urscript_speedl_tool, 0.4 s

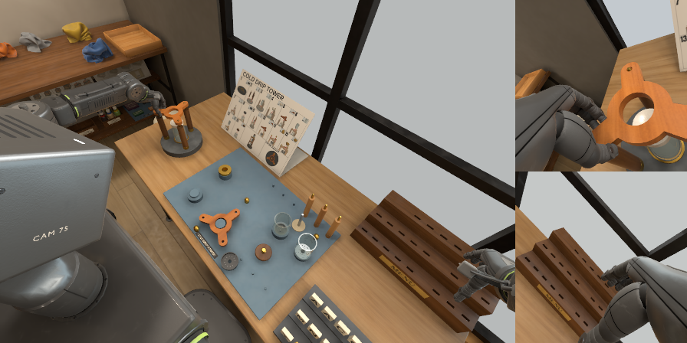R 426 484 129, 0 100 0, 66 0 75, 81, tips 13 -10 103, 18 89 104, 3 90 105, -11 90 102, -24 88 86. L -382 635 815, 8 100 0, -8 0 -100, 25, tips 12 -21 105, 17 -59 106, 3 -58 105, -11 -57 102, -23 -54 92. Base. Camera 820, 2 78 62, 100 -3 0

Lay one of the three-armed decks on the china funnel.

speedl(in_tool([0.000, 0.000, 0.000, 0.00, 0.00, 0.00]), a=5) # right
rq_move(0) # right
set_thumb([0.000, 0.000, 0.000]) # right
set_index([0.000, 0.000, 0.000]) # right
set_middle([0.000, 0.000, 0.000]) # right
set_ring([0.000, 0.000, 0.000]) # right
set_little([0.000, 0.000, 0.000]) # right
speedl(in_tool([-0.003, 0.000, 0.025, 0.00, 0.00, 0.00]), a=5) # left
rq_move(225) # left
set_thumb([0.000, 0.000, 0.000]) # left
set_index([0.000, 0.000, 0.000]) # left
set_middle([0.000, 0.000, 0.000]) # left
set_ring([0.000, 0.000, 0.000]) # left
set_little([0.000, 0.000, 0.000]) # left
set_base([0.000, 0.000, 0.000])
